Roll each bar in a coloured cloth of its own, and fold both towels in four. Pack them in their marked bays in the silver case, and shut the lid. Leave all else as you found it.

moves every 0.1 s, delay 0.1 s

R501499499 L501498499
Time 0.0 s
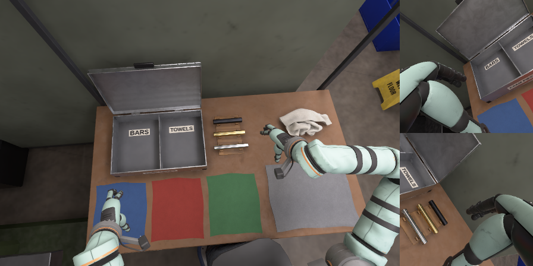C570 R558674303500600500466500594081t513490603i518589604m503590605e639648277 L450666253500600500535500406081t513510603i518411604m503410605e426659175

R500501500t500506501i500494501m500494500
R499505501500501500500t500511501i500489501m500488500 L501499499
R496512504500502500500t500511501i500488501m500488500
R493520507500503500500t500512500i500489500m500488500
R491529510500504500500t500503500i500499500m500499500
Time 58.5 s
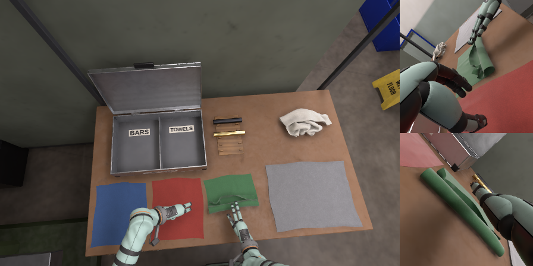C570 R541755244495596529484471594021t546588562i522618584m503625590e573651203 L486742255518598507410520461039t513487604i518435605m503434605e435712176

hold
R500498499m500500499
R501495499499500500500m500500499
R504490499498500500500e512493503
R507482498497499499500m500499500e522486504
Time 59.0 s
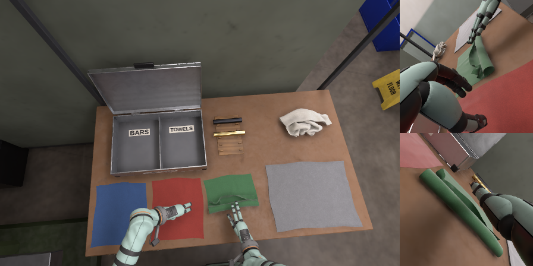C570 R542754244495596528484471595022t546588562i522618585m503626590e573651203 L485742255518598507410520460039t513487604i518435605m503434605e435712176

R510474498496498499500m500503496e527479501 L502498499
R514469498495497499500e536476500
R519466499495497499500e547476500
R524467501496495500500e553480499
R529470502497494500500e558487498
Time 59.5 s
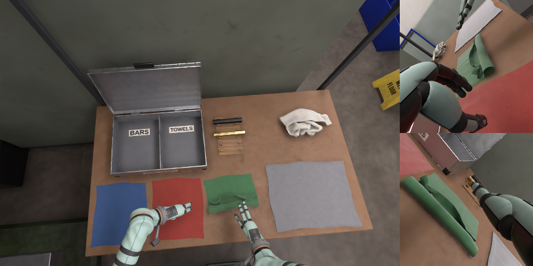C570 R549739243496598520479479596022t546588562i522618585m503626589e590639203 L486742255518598507410520460039t513487604i518435605m503434605e436712176

R531471502498494499500e559490494
R531472502499494499500e557493490
R527476501499495500500e551496488
R523480501499496500500e542501489
R516485501499497500500e529502491
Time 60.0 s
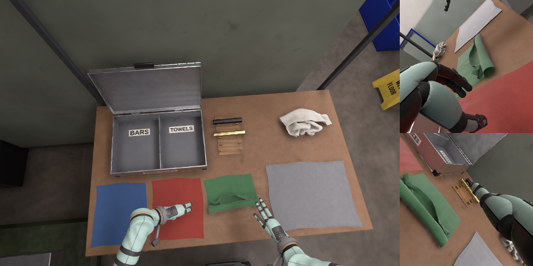C570 R564725245494598517468482593022t546588562i522618585m503626589e622633199 L486742255518598507410519460039t513487604i518435605m503434605e436712176

R509491500e516502495
R504496499
R501498499
hold
hold
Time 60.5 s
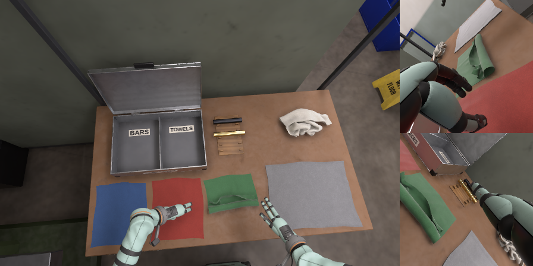C570 R568722245494598516467483593022t546588562i522618585m503626589e631634196 L486742255518598507410519460039t513487604i518435605m503434605e436712176

hold
hold
hold
R502499499
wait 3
R500499499
R498501496497501502500
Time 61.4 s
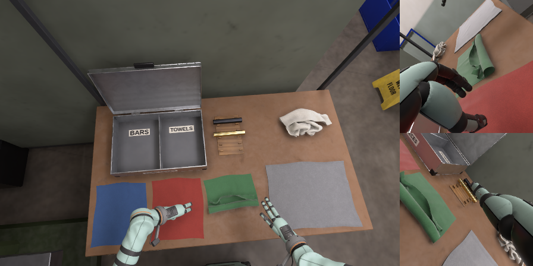C570 R568722245494599516467483593022t546588562i522618585m503626589e631634196 L486742255518598507410519460039t513487604i518435605m503434605e436712176

R494504491493503506500
R490507485488505510500e499507505
R485510479483507514500e498507506
R480511473478510518500e499509507
R475510467473513521500e500512508
